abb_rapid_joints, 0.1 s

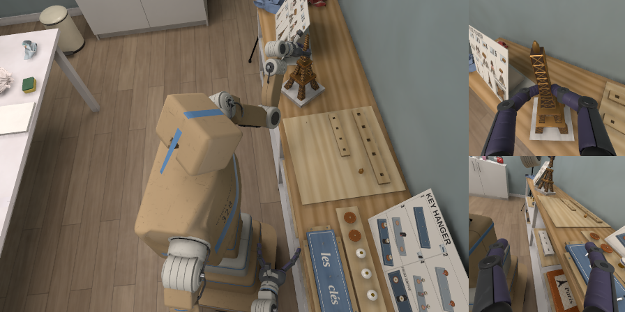R joints 2 44 -23 116 -53 10 107, 269 -94 124, 11 94 -33, 98 -5 19, 126, tips 0 -74 146, 0 74 147. L joints 33 22 65 107 5 -86 56, 313 773 283, 52 65 -56, 76 -65 -5, 13, tips 0 13 145, 0 -16 146. Torso joints 542. Base. Camera 277 -434 1381, -16 49 -86, 98 15 -9
T_ROB_R: MoveAbsJ [1.8,43.9,-23.3,116.4,-53.2,9.6,107.3], vmax, fine, tool0;
T_ROB_R: g_MoveTo 126.1;
T_ROB_R: Set_thumb [0.0,-74.4,146.1];
T_ROB_R: Set_index [0.0,73.7,146.7];
T_ROB_L: MoveAbsJ [33.1,22.0,65.1,106.8,5.2,-86.3,56.3], vmax, fine, tool0;
T_ROB_L: g_MoveTo 12.7;
T_ROB_L: Set_thumb [0.0,13.0,145.1];
T_ROB_L: Set_index [0.0,-16.3,145.7];
Set_torso [542.3];
Set_base [0.0,0.0,0.0];

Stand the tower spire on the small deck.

T_ROB_L: MoveAbsJ [32.9,22.0,65.0,106.6,5.3,-86.0,56.4], vmax, fine, tool0;
T_ROB_L: g_MoveTo 0.0;
T_ROB_L: Set_thumb [0.0,-11.6,131.7];
T_ROB_L: Set_index [0.0,19.6,124.8];
